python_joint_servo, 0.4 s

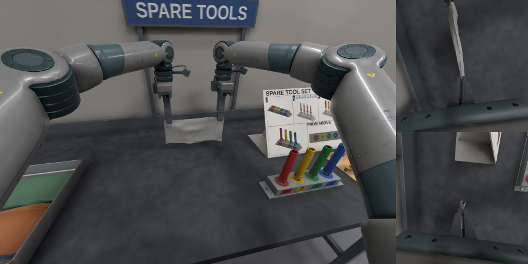R joints 118 28 -111 69 -65 92 -49, 713 -234 155, 0 1 -100, -100 7 0, 4. L joints 114 0 -108 48 -60 93 131, 727 -10 157, 0 0 -100, -100 7 0, 4. Torso joints 552. Base. Head -11 32. Camera 145 -19 449, 83 -17 -53, -20 -98 0
right.servo_j([2.056, 0.492, -1.934, 1.213, -1.129, 1.607, -0.852])
right.gripper.move(0.004)
left.servo_j([1.992, 0.001, -1.889, 0.841, -1.050, 1.629, 2.291])
left.gripper.move(0.004)
torso.move(0.552)
base.move(0.000, 0.000, 0.000)
head.move(-0.201, 0.550)

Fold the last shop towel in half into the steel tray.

right.servo_j([2.108, 0.485, -1.911, 1.224, -1.105, 1.668, -0.842])
right.gripper.move(0.006)
left.servo_j([2.058, 0.043, -1.870, 0.918, -1.023, 1.663, 2.356])
left.gripper.move(0.005)
